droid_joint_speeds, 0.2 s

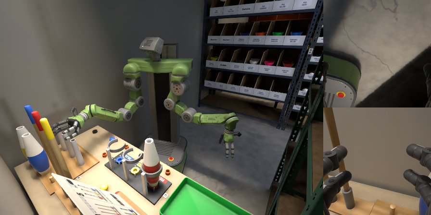R joints 14 -7 66 69 35 -48 85, 726 -293 867, 100 1 -1, 1 -100 0, 72, tips 19 -44 146, 18 44 147, -18 44 146, -18 -44 146. L joints 74 -28 81 55 129 137 -106, 187 561 513, 0 0 -100, 94 33 0, 126, tips 18 74 147, 18 -74 147, -18 -74 147, -18 74 147. Torso joints 345. Base. Camera 1194 445 1341, -84 -31 -45, -32 95 -5

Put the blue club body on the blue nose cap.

[0.44, 0.28, -0.17, -0.21, 0.45, 0.04, -0.39, 0.43, 0.000, 0.000, 0.000, 0.000, 0.000, 0.000, 0.000, 0.000, 0.000, 0.000, 0.000, 0.000, 0.00, 0.00, 0.00, 0.00, 0.00, 0.00, 0.00, 0.00, 0.000, 0.000, 0.000, 0.000, 0.000, 0.000, 0.000, 0.000, 0.000, 0.000, 0.000, 0.000, 0.000, 0.000, 0.000, 0.00]
